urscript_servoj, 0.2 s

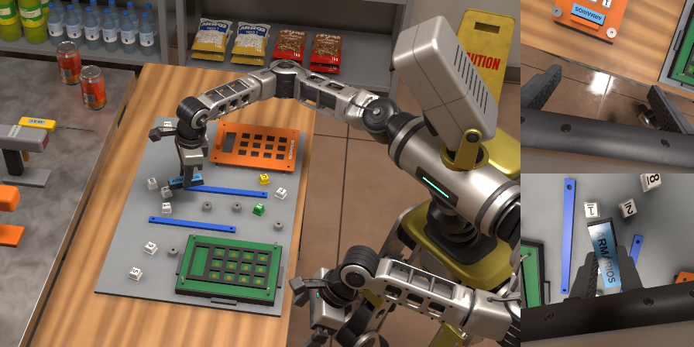R joints 53 79 -45 88 -100 92 28, 423 -511 106, 11 -5 -99, -38 -93 0, 25. L joints 107 30 -92 88 -84 73 -160, 540 64 234, 33 -27 -90, -64 -77 0, 110. Torso joints 413. Base. Camera 1146 654 1472, -45 -55 -70, -79 61 3
servoj([0.9250, 1.3816, -0.7930, 1.5432, -1.7484, 1.6033, 0.4873]) # right
rq_move(197) # right
servoj([1.8684, 0.5289, -1.6128, 1.5432, -1.4648, 1.2657, -2.7930]) # left
rq_move(0) # left
set_torso([0.413])
set_base([0.000, 0.000, 0.0000])

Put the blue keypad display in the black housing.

servoj([0.9843, 1.2423, -0.8004, 1.5653, -1.7853, 1.6646, 0.2515]) # right
rq_move(255) # right
set_base([0.000, 0.000, -0.0004])
